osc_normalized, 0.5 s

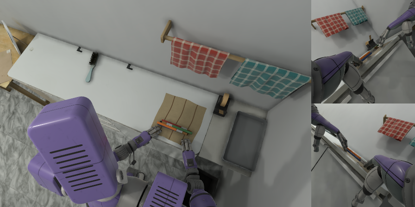R 322 -191 774, 50 28 -82, 71 40 58, 96, tips 15 -12 123, 21 107 124, 3 107 125, -13 106 121. L 327 8 774, 49 -29 -82, -70 42 -58, 96, tips 15 12 122, 21 -106 124, 4 -108 125, -12 -107 122. Base. Camera 144 -190 1965, 30 21 -93, 39 -92 -8

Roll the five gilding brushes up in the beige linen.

[-0.090, -0.013, -0.002, 0.000, 0.000, 0.000, -1.00, 0.000, 0.000, 0.000, 0.006, -0.003, 0.005, 0.006, -0.010, -0.001, 0.000, 0.000, 0.000, -0.096, 0.010, 0.004, 0.000, 0.000, 0.000, -1.00, 0.000, 0.000, 0.000, 0.006, 0.001, 0.004, -0.002, 0.010, 0.000, 0.000, 0.000, 0.000, 0.000, 0.000, 0.000]
